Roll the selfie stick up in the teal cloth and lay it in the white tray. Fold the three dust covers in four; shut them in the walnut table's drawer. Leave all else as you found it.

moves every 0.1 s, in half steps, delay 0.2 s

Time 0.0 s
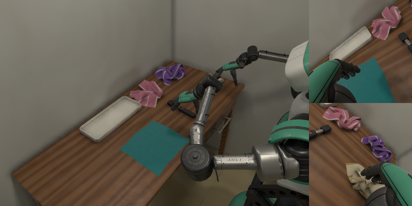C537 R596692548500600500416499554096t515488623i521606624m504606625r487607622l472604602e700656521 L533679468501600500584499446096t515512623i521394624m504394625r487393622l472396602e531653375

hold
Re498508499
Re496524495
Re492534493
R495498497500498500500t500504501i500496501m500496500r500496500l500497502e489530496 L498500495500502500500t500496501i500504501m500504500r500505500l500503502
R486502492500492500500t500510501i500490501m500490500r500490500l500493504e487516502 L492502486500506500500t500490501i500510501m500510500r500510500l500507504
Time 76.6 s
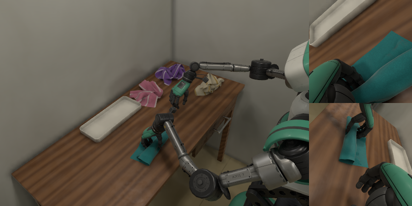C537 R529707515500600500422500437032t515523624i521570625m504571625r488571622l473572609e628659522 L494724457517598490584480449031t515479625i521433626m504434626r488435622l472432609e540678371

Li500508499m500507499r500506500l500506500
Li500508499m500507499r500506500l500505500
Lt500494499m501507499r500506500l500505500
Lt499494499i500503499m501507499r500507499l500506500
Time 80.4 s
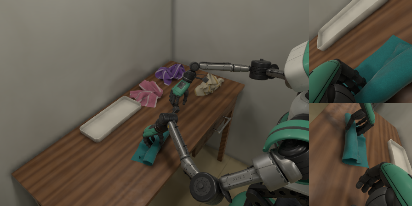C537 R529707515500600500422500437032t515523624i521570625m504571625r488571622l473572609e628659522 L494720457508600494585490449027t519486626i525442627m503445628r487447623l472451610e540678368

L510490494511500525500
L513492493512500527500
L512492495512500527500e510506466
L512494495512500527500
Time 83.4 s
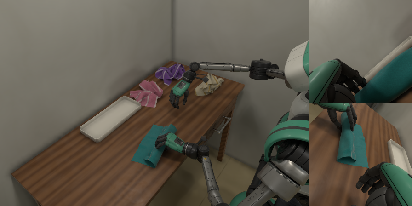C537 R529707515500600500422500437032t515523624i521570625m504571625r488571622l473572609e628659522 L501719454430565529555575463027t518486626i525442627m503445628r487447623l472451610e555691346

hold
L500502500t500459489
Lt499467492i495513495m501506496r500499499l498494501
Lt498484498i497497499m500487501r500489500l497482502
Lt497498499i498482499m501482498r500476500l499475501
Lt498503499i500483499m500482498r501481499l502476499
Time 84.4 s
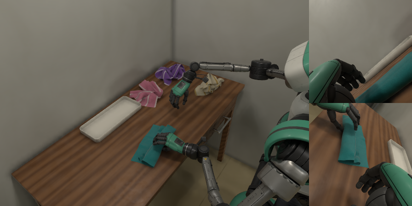C537 R529707515500600500422500437032t515523624i521570625m504571625r488571622l473572609e628659522 L501720454430565529555575463047t515485624i522423626m503424626r488425622l472422610e555691346

Li500501500
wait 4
L504496497t500505500i500495500m500495500r500495500l500495500
L509494496t500510500i500489500m500489500r500489500l500490499
L512490495t500515500i500485500m500484500r500485500l500487497
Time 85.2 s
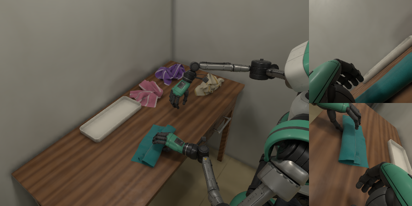C537 R529707515500600500422500437032t515523624i521570625m504571625r488571622l473572609e628659522 L501720454430565529555575463051t515486624i521420625m504421625r487420622l473418609e555691346

L515488494498500499500t500520500i500483500m500483500r500486500l500487495
L516486493498500495500t501524497i500485499m500483500r500487500l499487494
L514484492499502490500t501524494
L511480492498504483500t501521492i500496499r500493500
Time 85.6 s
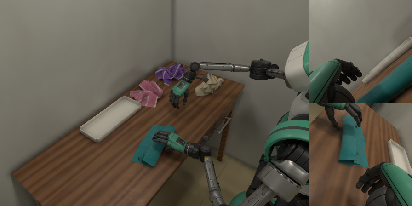C537 R529707515500600500422500437032t515523624i521570625m504571625r488571622l473572609e628659522 L504717453430566529555575463083t514499626i521401625m504402625r487403622l473402605e555691344

L510476494498504476500m500499500r500495500l500499500
L507470495495504472500t500503499e479470488
L507472495493504471500t502493504
L505480496492502470500t502491504
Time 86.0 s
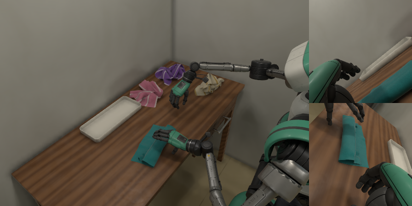C537 R529707515500600500422500437032t515523624i521570625m504571625r488571622l473572609e628659522 L507713451439574529563567461096t515521619i521394624m504394625r487394622l472395602e554688342

L504488497489500471500t499493503l500499499
L503490499488498473500
L503494499486496472500
L501496498486496472500
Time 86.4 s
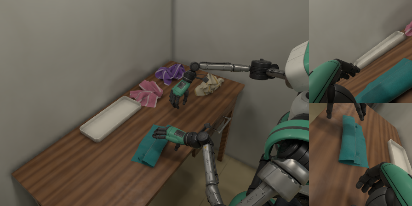C537 R529707515500600500422500437032t515523624i521570625m504571625r488571622l473572609e628659522 L508710450458587524575549456096t517514622i521394624m504394626r487393622l472397603e550683342

L501496498485496473500t500499500
L501496498483496472500
L502498497483496472500
L501498498486496472500e483488527
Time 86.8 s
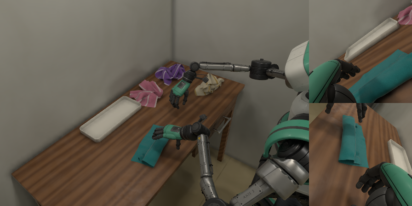C537 R529707515500600500422500437032t515523624i521570625m504571625r488571622l473572609e628658522 L509709450476596514585527454096t515513623i521394624m504394626r487393622l473399604e546681347

L499496497487496474500
L501496498488498477500
L501498498489498482500
L500498500494498490500
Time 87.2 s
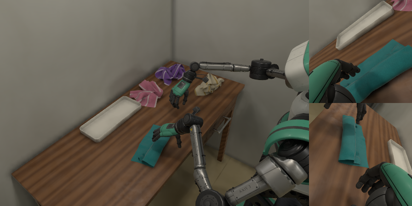C537 R529707515500600500422500437032t515523624i521570625m504571625r488571622l473572609e628658522 L510709449496600502589504455096t515512623i521394624m504394626r487393622l473399604e543679353

L500498500498498495500
hold
hold
hold
